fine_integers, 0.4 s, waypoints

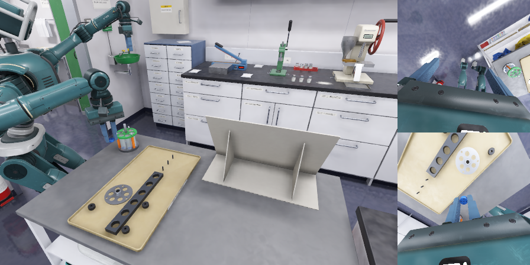R 348 -461 201, 0 0 -100, -97 -22 0, 18. L 530 233 405, 0 0 -100, 0 -100 0, 110. Base. Camera 388 -1202 592, 33 81 -49, 92 -38 -2
34811,-46062,20123,24544,-19544,31,1808,53048,23304,40467,-31411,-24,-2,11000,0,0,0

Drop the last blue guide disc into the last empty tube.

39417,-31546,20822,21492,-22922,16,1520,53049,23305,40462,-31418,-24,-1,11000,8,11,0
